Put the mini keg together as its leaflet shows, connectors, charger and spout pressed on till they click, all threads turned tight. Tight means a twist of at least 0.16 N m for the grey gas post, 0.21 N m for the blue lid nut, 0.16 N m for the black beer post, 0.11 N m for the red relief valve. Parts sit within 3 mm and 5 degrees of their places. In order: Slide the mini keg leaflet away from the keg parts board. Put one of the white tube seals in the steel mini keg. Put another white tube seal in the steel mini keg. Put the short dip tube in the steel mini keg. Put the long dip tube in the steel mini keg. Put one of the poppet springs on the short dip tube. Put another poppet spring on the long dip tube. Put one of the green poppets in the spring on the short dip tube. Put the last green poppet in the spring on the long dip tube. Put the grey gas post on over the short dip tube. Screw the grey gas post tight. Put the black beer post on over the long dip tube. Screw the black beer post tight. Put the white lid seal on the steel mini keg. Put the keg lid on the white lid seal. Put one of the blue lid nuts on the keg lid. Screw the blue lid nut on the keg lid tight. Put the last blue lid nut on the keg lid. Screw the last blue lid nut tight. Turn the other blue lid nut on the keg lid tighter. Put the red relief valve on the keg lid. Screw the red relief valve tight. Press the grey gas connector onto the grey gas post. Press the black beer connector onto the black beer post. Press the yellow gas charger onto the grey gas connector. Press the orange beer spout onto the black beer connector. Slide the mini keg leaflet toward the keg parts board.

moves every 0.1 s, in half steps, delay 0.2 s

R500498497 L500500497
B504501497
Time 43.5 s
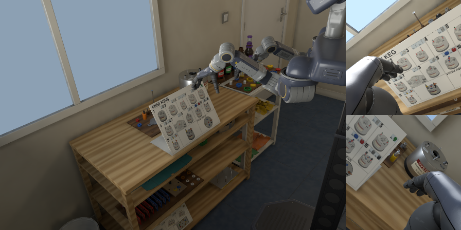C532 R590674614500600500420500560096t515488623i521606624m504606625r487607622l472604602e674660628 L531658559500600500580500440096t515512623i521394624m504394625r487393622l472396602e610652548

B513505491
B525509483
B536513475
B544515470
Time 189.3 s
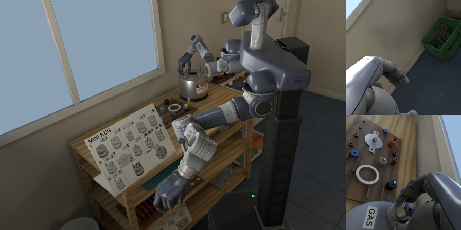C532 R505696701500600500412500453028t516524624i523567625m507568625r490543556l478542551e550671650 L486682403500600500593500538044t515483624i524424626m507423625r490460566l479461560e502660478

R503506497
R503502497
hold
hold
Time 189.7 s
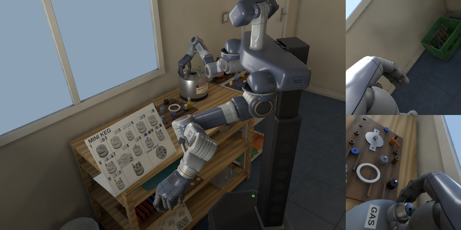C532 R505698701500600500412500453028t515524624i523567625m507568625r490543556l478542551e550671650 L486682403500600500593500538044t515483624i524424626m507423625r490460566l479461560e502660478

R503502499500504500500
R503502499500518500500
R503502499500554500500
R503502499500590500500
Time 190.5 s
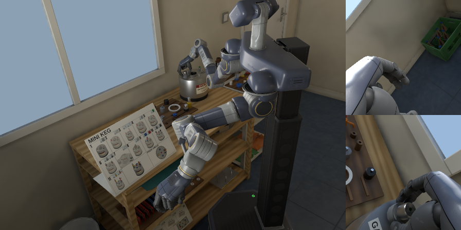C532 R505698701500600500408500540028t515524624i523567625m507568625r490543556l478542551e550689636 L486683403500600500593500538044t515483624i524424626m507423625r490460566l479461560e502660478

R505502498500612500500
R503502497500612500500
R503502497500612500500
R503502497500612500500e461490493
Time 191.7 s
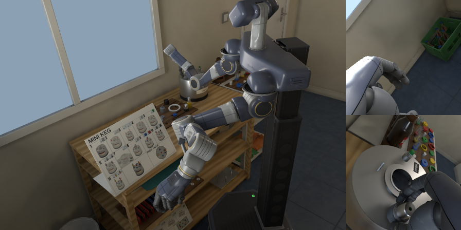C532 R506698701500600500594500534029t515524624i523567625m507568625r490543556l478542551e524677631 L486683403500600500593500537044t515483624i524424626m507423625r490460566l479461560e502660478

R502500496
hold
hold
R503498499500500500500
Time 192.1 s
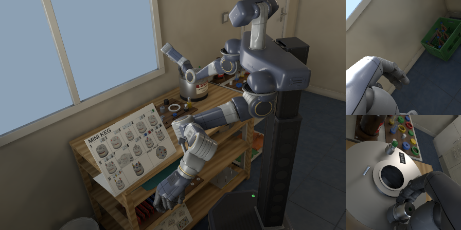C532 R506698701500600500597500524028t516524624i523567625m507568625r490543556l478542551e520672632 L486682403500600500593500538044t515483624i524424626m507423625r490460566l479461560e502660478

hold
hold
hold
R502500496500496500500t502513497i499493498m499495499
R502500496500494500500t500504500i500498500m500498500
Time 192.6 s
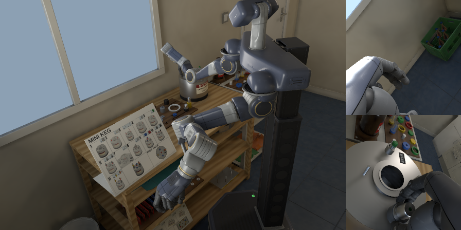C532 R506698701500600500597500524028t516524624i523567625m507568625r490543556l478542551e520671632 L486682403500600500593500538044t515483624i524424626m507423625r490460566l479461560e502660478

R502500496500492500500t500499500i500501500m500501500
R501502498500484500500t499498500i500502500m501502500
R501502498500448500500t499497500i500503500m500504500
R503500499500412500500t499496500i500505500m500504500r500500501
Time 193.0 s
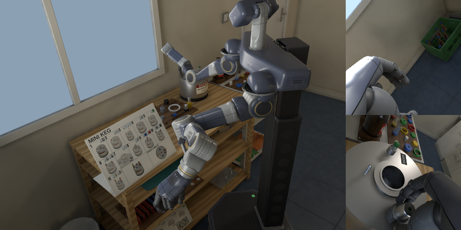C532 R505698701500600500595500531032t516522625i524569626m507570625r490543556l478542551e521674631 L486682403500600500593500538044t515483624i524424626m507423625r490460566l479461560e502660478

R503498497500394500500i500505500m500505500r500499502l500499501
R503496497500390500500m500503500r500498506l501498505
R503498499500390500500r500499504l500498504
R503498499500390500500m499500500r500499506l501499506
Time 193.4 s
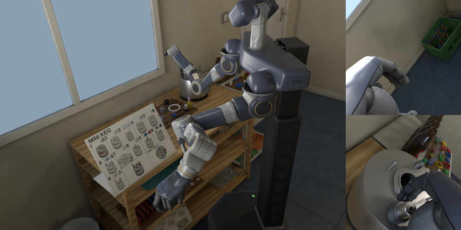C532 R505699701500600500549500587041t515519625i524575626m507575625r490542558l478541552e531690624 L486683403500600500593500538044t515483624i524424626m507423625r490460566l479461560e502660478

R503498499500390500500r500499505
R503498499500390500500l501500504
R503498499499390502500l500500502e538500526
R504500502499390502500r500500501
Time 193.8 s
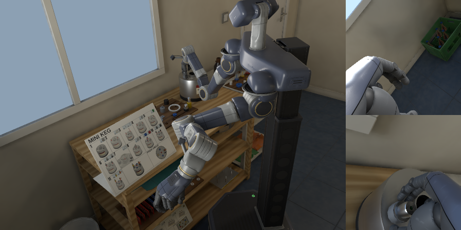C532 R505699700501600500458501591042t515518625i524575626m506575625r490540565l479539559e541696623 L486682403500600500593500538044t515483624i524424626m507423625r490460566l479461560e502660478

R504500502499390502500
R503498499499390502500
R503498499499390502500
R503498499499390502500
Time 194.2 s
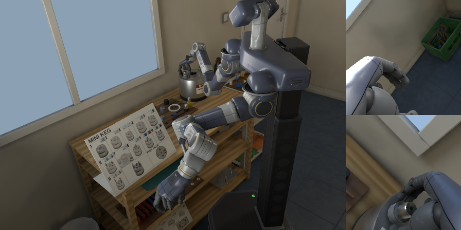C532 R505699701501600501405500531042t515518625i524575626m506575625r490540566l479539559e546691633 L486682403500600500593500538044t515483624i524424626m507423625r490460566l479461560e502660478

R503496499497392501500
R503496499498398499500
R503496497499434502500
hold
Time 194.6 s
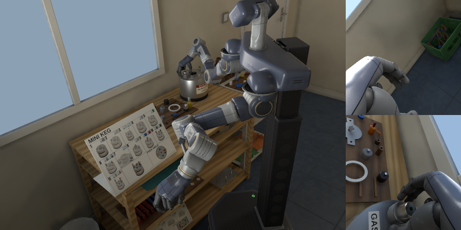C532 R505699701501600500408501462042t515518625i524575626m506575625r490540566l479539559e548674647 L486682403500600500593500537044t515483624i524424626m507423625r490460566l479461560e502660478

hold
hold
Rt500504500i500496500m500497500
R501498498500504500500t500506500i500494500m500495500
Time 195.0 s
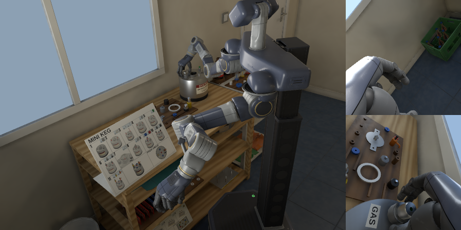C532 R506698701500600500412500453042t515518625i524575626m506575625r490540566l479539559e548672649 L486682403500600500593500537044t515483624i524424626m507423625r490460566l479461560e502660478

Rt500506500m500495500
R503498499500504500500t500505500i500494500m500495500
R503498499500506500500t500500499i500494500m500495500
Rt500502500i500499500m500499500
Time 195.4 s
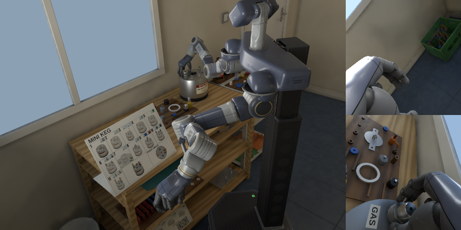C532 R506699701500600500411500455032t515523625i524569626m506570625r490540566l479539559e548672649 L486682403500600500593500538044t515483624i524424626m507423625r490460566l479461560e502660478

R501500498503504499500t500509498i499496499m500497499r500500499l500500499
R503498499502512501500t501517497i499494498m500495498r500500497l500500497
R503498499500550500500t502520495i499492498m500492497l501500497
R503498499500588500500r500500497
